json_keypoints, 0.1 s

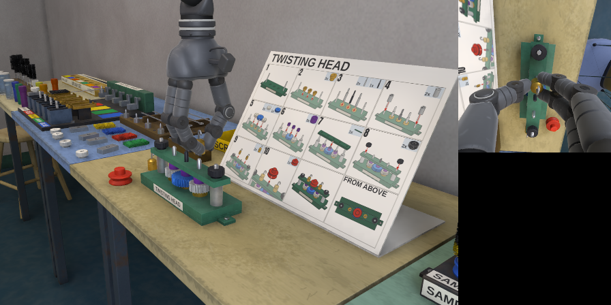R 614 -15 124, 1 -1 -100, -99 -14 0, 8, tips 0 -16 176, 15 14 178, -15 14 178. Base. Camera 316 -657 334, 46 83 -31, 88 -48 0
{"arm": {"points": [613.5, -13.3, 243.8, 628.0, -13.2, 123.9, 600.6, -17.0, 123.7], "thumb": [0.0, -16.1, 176.1], "index": [15.2, 13.7, 177.5], "middle": [-15.2, 14.4, 177.6]}, "base": [0.0, 0.0, 0.000]}

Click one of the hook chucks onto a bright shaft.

{"arm": {"points": [613.5, -14.3, 238.9, 624.2, -14.6, 118.9, 604.4, -17.4, 118.8], "thumb": [0.0, -6.5, 172.2], "index": [15.2, 6.0, 174.7], "middle": [-15.2, 7.0, 174.6]}, "base": [0.2, 0.0, 0.000]}
